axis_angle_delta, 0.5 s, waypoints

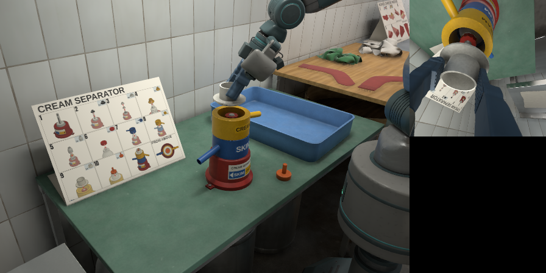R 462 341 304, 41 28 -87, -56 83 0, 57. Base. Camera 36 1102 637, 50 -73 -47, -83 -56 0

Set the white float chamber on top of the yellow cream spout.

position: -0.6 -1.1 -2.4; rotation: -0.81 0.57 -0.11 0.5; gripper: 5.2
base: 0.0 0.0 0.0
